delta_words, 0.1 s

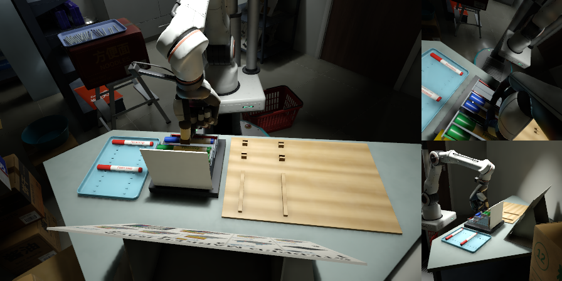R -95 506 531, -9 91 -39, 15 40 90, 2, tips 24 49 155, 26 81 156, 9 64 91, -14 60 81, -31 58 74. Base. Camera 593, -5 69 72, 100 7 0

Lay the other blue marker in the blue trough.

R right 0 close 1m500499501r500499500l500500500 B500500500
